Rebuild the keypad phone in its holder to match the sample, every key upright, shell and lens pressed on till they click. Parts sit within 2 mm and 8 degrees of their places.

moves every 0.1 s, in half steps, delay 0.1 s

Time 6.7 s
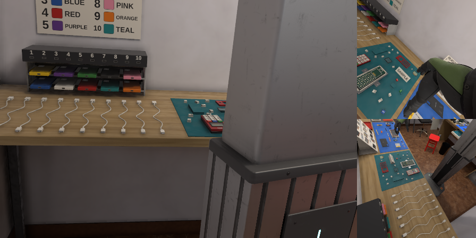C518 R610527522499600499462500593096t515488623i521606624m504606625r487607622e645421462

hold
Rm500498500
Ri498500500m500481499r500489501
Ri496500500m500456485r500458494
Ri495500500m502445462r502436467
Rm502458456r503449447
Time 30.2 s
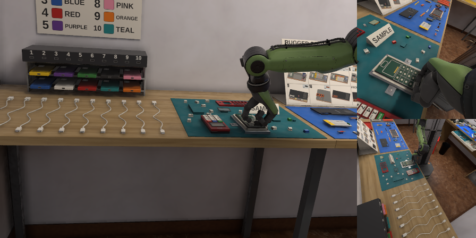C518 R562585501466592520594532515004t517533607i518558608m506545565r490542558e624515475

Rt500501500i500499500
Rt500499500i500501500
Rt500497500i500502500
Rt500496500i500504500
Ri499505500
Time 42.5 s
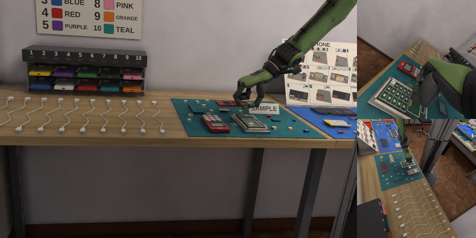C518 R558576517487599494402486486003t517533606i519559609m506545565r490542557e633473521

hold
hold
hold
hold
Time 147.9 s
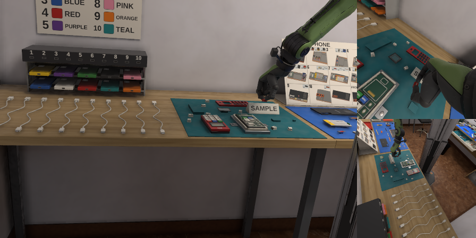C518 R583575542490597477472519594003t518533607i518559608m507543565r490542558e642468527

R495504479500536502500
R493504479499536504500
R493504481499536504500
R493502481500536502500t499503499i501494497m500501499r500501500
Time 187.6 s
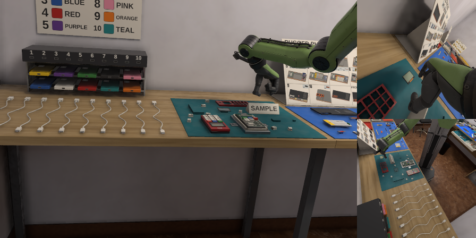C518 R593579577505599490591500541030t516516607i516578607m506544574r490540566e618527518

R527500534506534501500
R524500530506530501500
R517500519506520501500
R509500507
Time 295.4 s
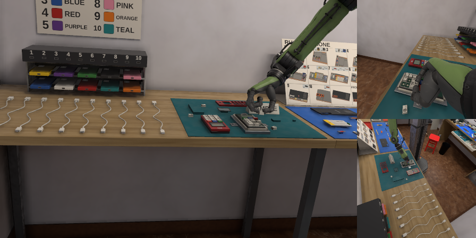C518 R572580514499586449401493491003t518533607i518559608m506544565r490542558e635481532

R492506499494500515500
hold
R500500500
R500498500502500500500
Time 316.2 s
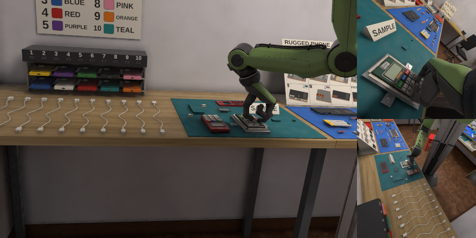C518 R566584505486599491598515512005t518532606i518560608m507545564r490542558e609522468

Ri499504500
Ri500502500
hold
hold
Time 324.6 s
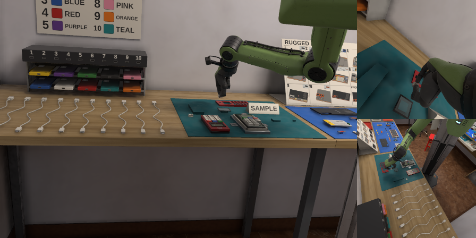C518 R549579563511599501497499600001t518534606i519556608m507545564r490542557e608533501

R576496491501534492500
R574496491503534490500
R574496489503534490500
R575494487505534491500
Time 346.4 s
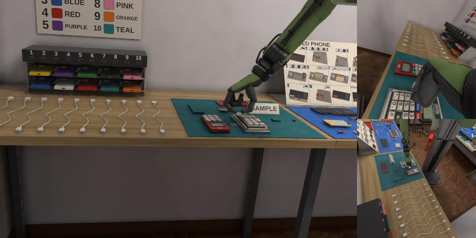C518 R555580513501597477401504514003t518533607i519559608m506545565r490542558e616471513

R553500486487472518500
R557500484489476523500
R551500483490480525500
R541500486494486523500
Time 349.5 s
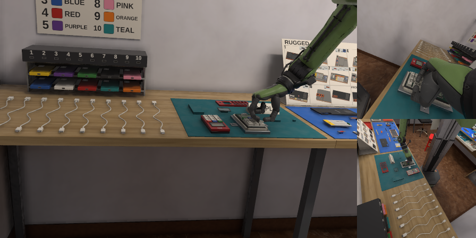C518 R571584508485595473402482493003t518533607i519559608m506545565r490542558e629480503

hold
Rt499502499i500498499
Rt500500501i500499500
Rt500498500i500502500
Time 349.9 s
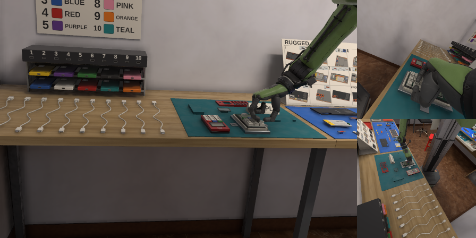C518 R571584508485595473402482493003t518533607i519559608m506545565r490542558e629480503

Rt500497500i500503500
Rt500495500i499507500m500500501r500500501
Rt500497500m500499505r500499504
Rm500499507r500499505
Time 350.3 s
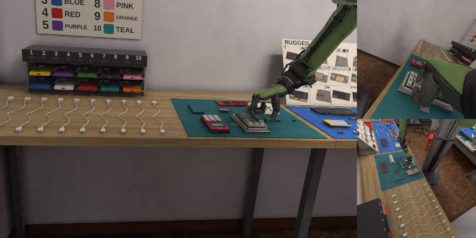C518 R571584508485595473402482493010t518529607i518563608m506545565r490542558e629480503

Ri500501499m500499507r500499505
Rr500499504
Rm500500503r500499503
hold
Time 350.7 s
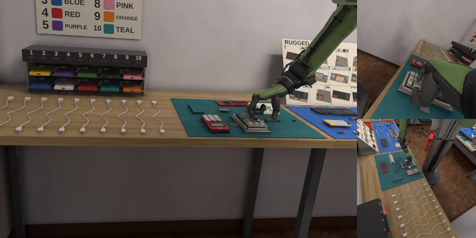C518 R571584508485595473402482493011t518528607i518565608m506543573r490540565e629480503

Rr500500501
Rr500500501
R500494500496498499500
R500484500488498500500
R500474502481498503500
R500468502477498503500
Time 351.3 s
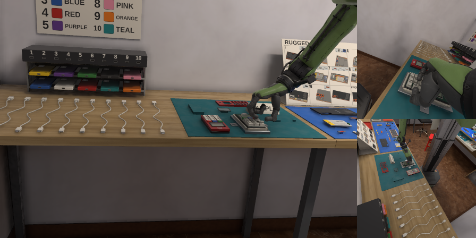C518 R571583508485594470402482493011t518528607i518565608m506543574r490540566e628479504

R500468502477498503500
R500470502477500503500
R498478502484500502500
R498490500
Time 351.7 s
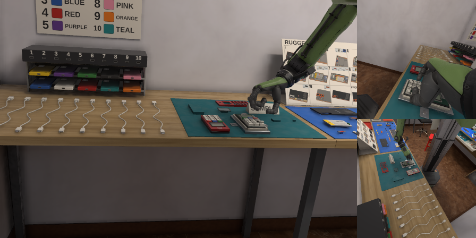C518 R571576508483587454402479495011t518528607i518565608m506543574r490540566e626478506

hold
hold
Rt503502501i499503502m500500501
Rt525515502i499517510m500499515r500499507
Rt542532495i501551506m498528545r498508533
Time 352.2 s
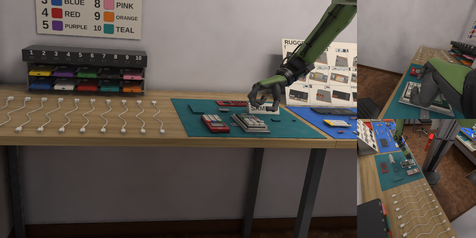C518 R571575508483586452402478496011t518529607i518566608m506543574r490540566e625477506

Rt544548481i504567491m497581544r495550553
Rt522555470i507552484m499602515r492594532
Rt499547470i508525486m501578487r494595497
Rt490529480i506509492m501534482r498559476
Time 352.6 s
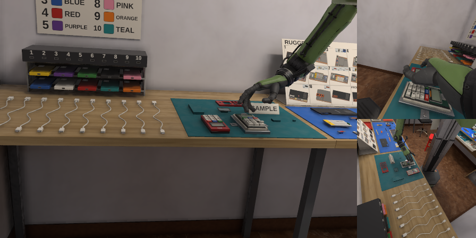C518 R571575508483586452402479496033t569574593i520632607m503614625r484585622e626477506

Rt494511490i502500500m500508494
Rt497493506i495479517m499479513r501496503
Rt493477514i491445528m499431515r502455522
Rt482464514i492419521m501403482r506411505
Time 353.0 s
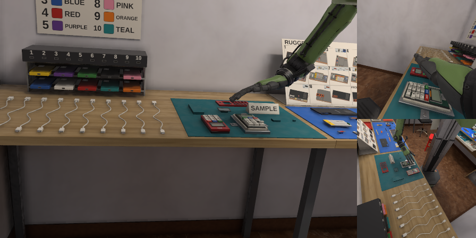C518 R571575508483586452402479496023t560601575i524635606m504643611r482642600e626477506

Rt470456503i497433508m503423454r507410466
Rt470463497i500463498m502465454r505444449
Rt479476494r502483464
Rt491491496i500496499m500499493
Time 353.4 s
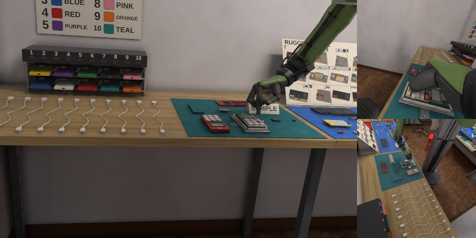C518 R571575508483586452402478496000t532556586i517554626m506544582r489542581e626477506

Rt496497496r500500494
R502500500504496501500i500497499
R506502501510490501500i500497499
R508504503516484502500t499499499
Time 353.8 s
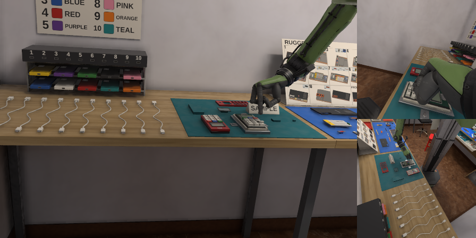C518 R571575508483587453403478495000t522545582i517550625m506544575r490540567e625477506

R509506507520482503500
R509506507522478503500
R509506505524476502500
R509506505522478501500
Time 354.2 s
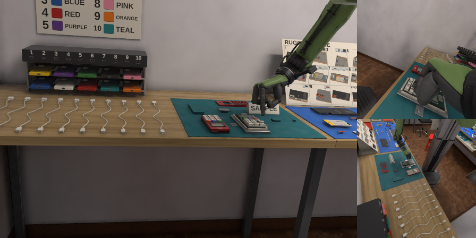C518 R573576510487592463405478479000t521544581i517548625m506543575r490540566e624475508

R510504503518482501500
R508504503512488502500
R504502501506494501500
hold
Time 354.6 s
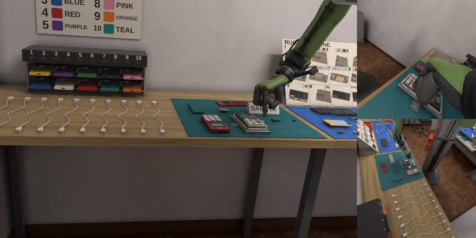C518 R575577511490596475409481463000t521544581i517548625m506543575r490540566e622472510

hold
hold
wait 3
R500508500506500499500
R500516498512500500500
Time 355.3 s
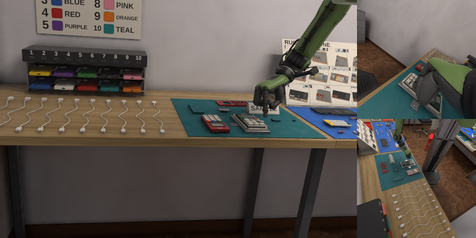C518 R575578511490596475409481463000t521544581i517548625m506543575r490540566e622472510

R503516496512500502500
R502512498508500501500
hold
hold
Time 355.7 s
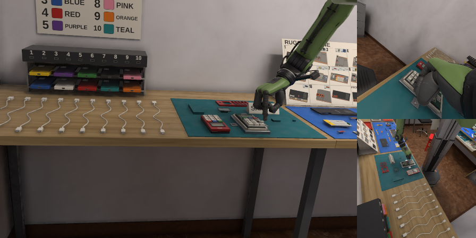C518 R575581511490598483409484461000t521544581i517548625m506543575r490540566e624473509

R496500497
R495500495
R494500497
R494500497
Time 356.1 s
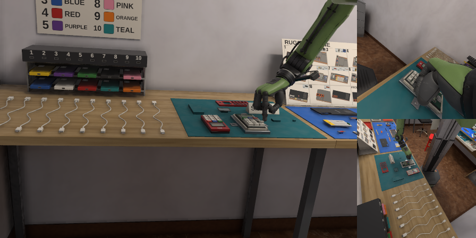C518 R575581511490598483409484461000t521544581i517548625m506543575r490540566e624473509

R494500497500500500500
R494500497
R494500497
R495500495
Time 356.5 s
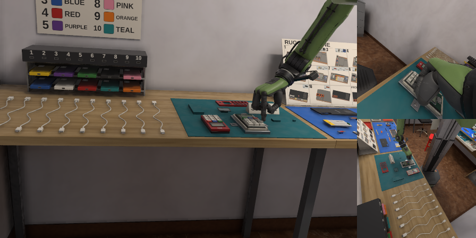C518 R574581511490598483409484461000t521544581i517548625m506543575r490540566e623473509

hold
Ri500499500
R500496500498500500500
R500492502494500499500i500501500
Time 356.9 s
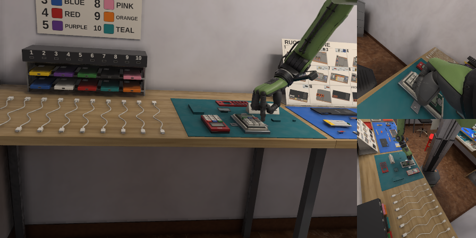C518 R573581510490598483409484461000t521544581i517548624m506543575r490540566e623473509

R501484504488500498500i500501500
R503480505486498500500
R504484503490498500500
Ri500502501
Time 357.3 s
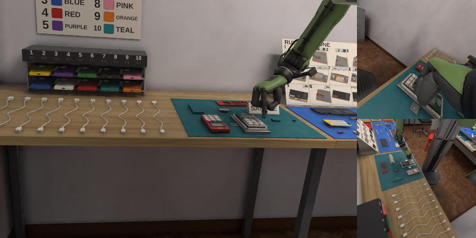C518 R573577510490596475409481462000t521544580i518546624m506543575r490540566e621471510

hold
hold
hold
hold
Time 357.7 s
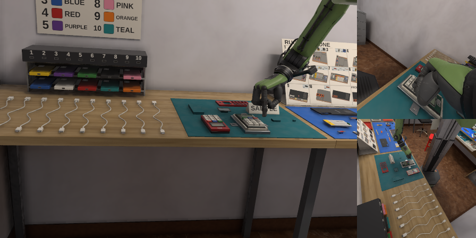C518 R574577510491596474409481462000t521544580i518548625m506543575r490540566e621471510

hold
R498494500496500499500
R498488500492500501500
hold
R500496500496500499500
hold
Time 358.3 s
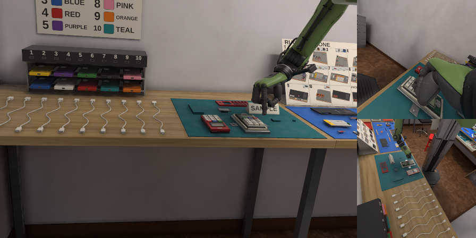C518 R573575510490595471409479463000t521544580i518548625m506543575r490540566e621471510

R500500500500500500500
hold
Rt499500508i498509503
Rt498492529i497528504
Rt495468542i497545502
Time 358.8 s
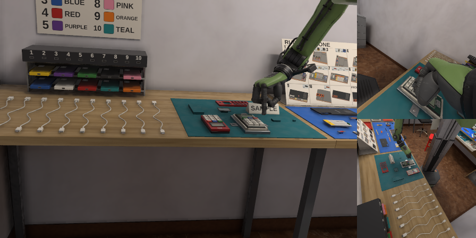C518 R573575510490595470409479463000t521544585i517552626m506543575r490540566e621471511

Rt495449534i499545499
Rt496454515i500535495
Rt499472500
Rt500488498
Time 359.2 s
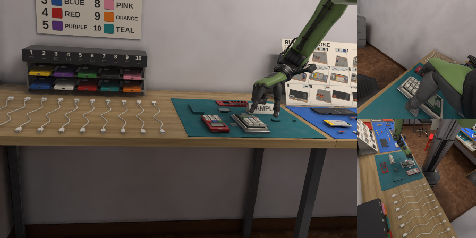C518 R573575510490595470409479463062t515495625i515601625m506543575r490540566e621471511

hold
hold
hold
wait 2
B503500506
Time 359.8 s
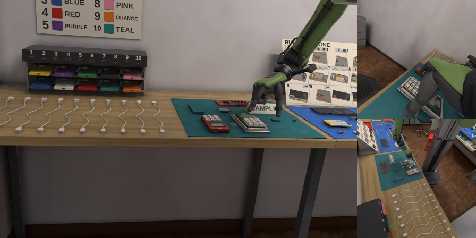C518 R573575510490595470409479463072t516488623i515606624m506543575r490540566e621471511

B511500520
R496500499 B520501538
B528501553
B532502560
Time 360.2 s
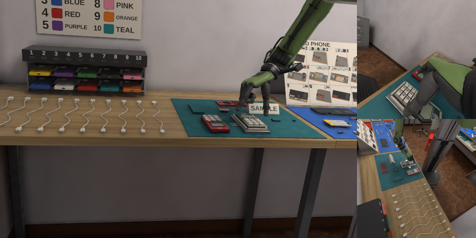C518 R554575509493595469413479455072t516488623i515606624m506543575r490540566e601471514

B533502561
R500498498 B529502554
B522501540
B512500522
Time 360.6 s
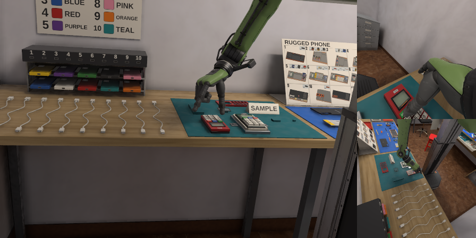C518 R525575503498595469421480442072t516488623i515606624m506543575r490540566e574471515

R508500501 B508500502
B515500483
B530499464
R496502499 B544498449
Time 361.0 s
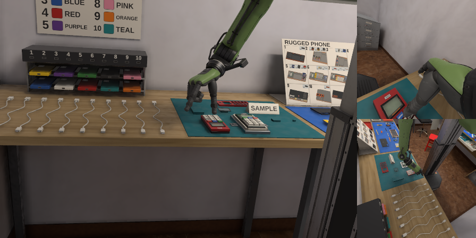C518 R522575503497595469421479443072t516488623i515606624m506543575r490540566e566471514

B552497440
B555497438
B552497441
B544498451
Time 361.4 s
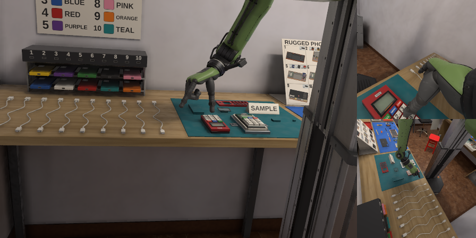C518 R519575511492595470412479458072t516488623i515606624m506543575r490540566e566471514

B531499466
B515500484
R500498498
hold
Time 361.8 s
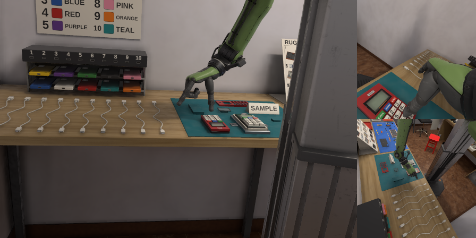C518 R518576515490595470408480465072t516488623i515606624m506543575r490540566e566471514

hold
hold
hold
hold
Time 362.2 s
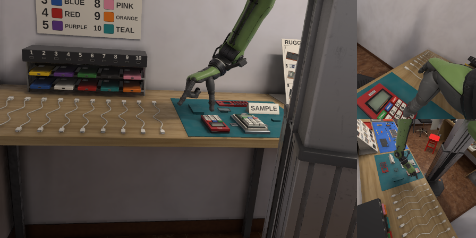C518 R518575515490595470409479465072t516488623i515606624m506543575r490540566e566471514

hold
hold
hold
hold
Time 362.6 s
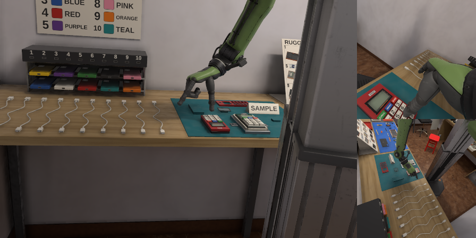C518 R518575515490595470409479465072t516488623i515606624m506543575r490540566e566471514

hold
hold
hold
hold
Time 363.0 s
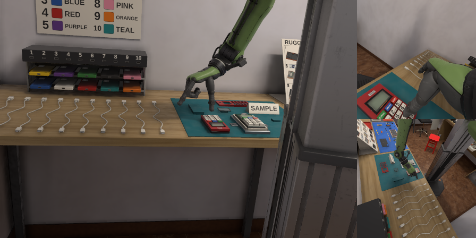C518 R518575515490595470409479465072t516488623i515606624m506543575r490540566e566471514

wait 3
R513502520499508494500t499512502i500495502
R516504527499512492500t500516501i500489502
R510502516499508494500t500517497i500489501
Rt500512491i500488497
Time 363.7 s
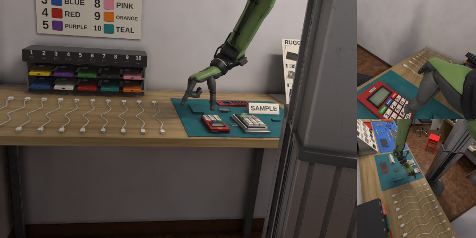C518 R520576518491595470406482470060t515497624i515600625m506543575r490540566e566471514

Rt501513483i500490491
Ri501486483
R500500500t501512491i501489486
Rt500511497i501490491
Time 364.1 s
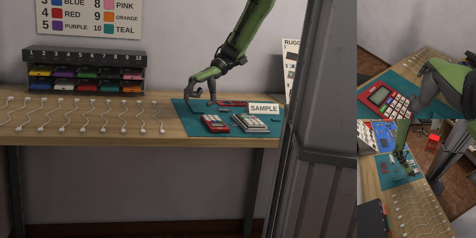C518 R521576518492595470406483471031t516515608i516580613m506543575r490540566e566471514

Rt501512499i501490498
Rt501509499i502489499
Rt501505500i502489500
Rt500503500i500495500
